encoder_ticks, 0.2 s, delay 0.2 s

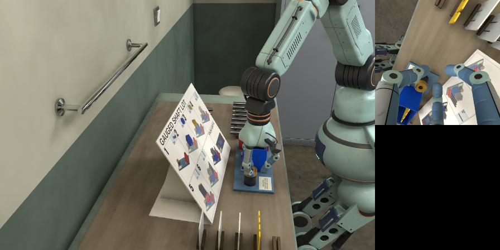R joints -50 28 98 -7 50 54, 314 392 172, -1 -1 -100, 100 2 -1, 30, tips 0 -23 146, 20 11 147, -20 12 146. Torso joints 280. Base. Camera 351 1222 750, 16 -87 -47, -99 -16 -3
1475,2364,3164,1965,2619,2662,30,0,-23,146,20,11,147,-20,12,146,280,0,0,2048

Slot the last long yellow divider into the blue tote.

1391,2502,2938,1959,2710,2741,31,0,-23,146,19,11,147,-20,12,146,280,0,0,2048
